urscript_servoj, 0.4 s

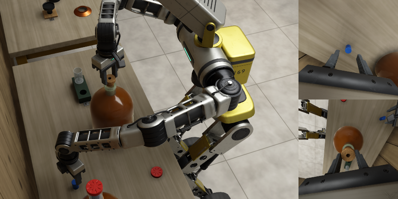R joints 113 10 -86 82 -68 100 -48, 412 14 1030, 0 0 -100, 84 54 0, 41. L joints 92 20 -117 43 -69 73 -134, 605 230 780, 0 0 -100, -44 90 0, 54. Torso joints 311. Base. Camera 568 1033 2079, -19 -63 -75, -96 27 2
servoj([1.9693, 0.1719, -1.5055, 1.4367, -1.1912, 1.7505, -0.8323]) # right
rq_move(159) # right
servoj([1.5999, 0.3488, -2.0388, 0.7561, -1.2074, 1.2796, -2.3409]) # left
rq_move(130) # left
set_torso([0.311])
set_base([0.000, 0.000, 0.0000])

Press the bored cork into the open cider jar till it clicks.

servoj([1.9374, 0.1768, -1.4907, 1.4549, -1.2209, 1.7513, -1.0230]) # right
rq_move(182) # right
set_base([0.000, 0.000, 0.0001])
